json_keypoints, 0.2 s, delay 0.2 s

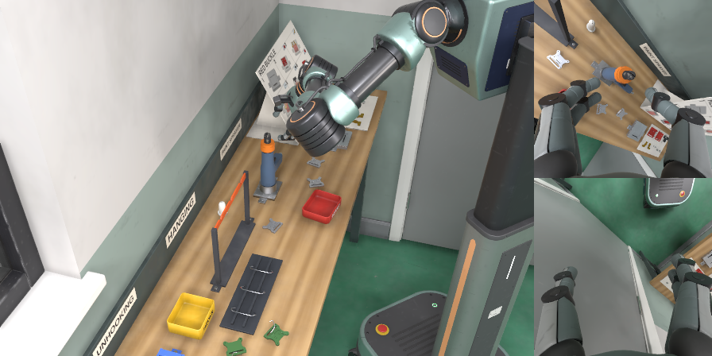R 408 -457 413, 0 0 -100, 0 100 0, 126, tips 0 -75 146, 12 74 147, -12 74 147. L 389 403 275, 44 24 -86, 90 -15 42, 62, tips 0 40 145, 12 -39 146, -12 -39 146. Base. Camera -872 1089 1233, 70 -35 -63, -46 -89 -1
{"right": {"points": [407.9, -456.9, 533.5, 407.7, -529.8, 413.4, 407.7, -383.7, 413.5], "thumb": [0.0, -74.9, 145.6], "index": [11.5, 73.6, 146.7], "middle": [-11.5, 73.6, 146.7]}, "left": {"points": [336.1, 374.7, 378.9, 426.0, 397.2, 292.3, 352.6, 409.1, 258.0], "thumb": [0.0, 40.1, 145.4], "index": [11.5, -38.9, 146.4], "middle": [-11.5, -38.9, 146.4]}, "base": [0.0, 0.0, 0.000]}

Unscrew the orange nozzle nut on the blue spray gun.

{"right": {"points": [407.8, -457.0, 533.4, 407.7, -530.0, 413.4, 407.6, -383.9, 413.5]}, "left": {"points": [395.7, 401.0, 368.5, 461.3, 420.1, 261.6, 381.2, 415.5, 243.3], "thumb": [0.0, 40.8, 145.4], "index": [11.5, -39.2, 146.5], "middle": [-11.5, -39.2, 146.5]}}
